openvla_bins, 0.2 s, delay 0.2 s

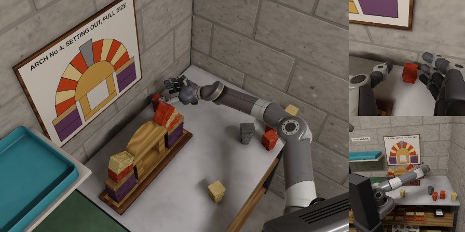R -39 -109 1660, -82 -4 58, 44 -69 58, 68, tips 0 -47 176, 30 44 178, 0 44 178, -30 44 178. Base. Camera 1376, -1 -64 -77

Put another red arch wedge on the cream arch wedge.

129 129 129 128 127 129 113 128 128 128 128 128 128 128 128 128 128 128 128 128 128 128
